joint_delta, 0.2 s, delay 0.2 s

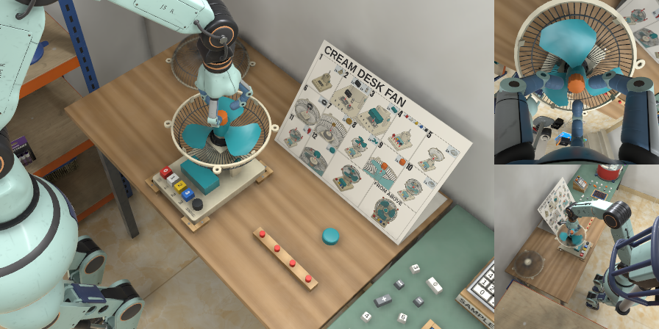R joints 18 20 106 3 46 66, 437 -147 218, 1 0 -100, 7 -100 0, 42, tips 0 -29 133, 25 13 133, -24 16 133. Torso joints 278. Base. Camera -75 -794 1168, 39 43 -81, 74 -67 0

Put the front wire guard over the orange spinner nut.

R422528440487532610501t500500500i501501500m499499499 B500500500
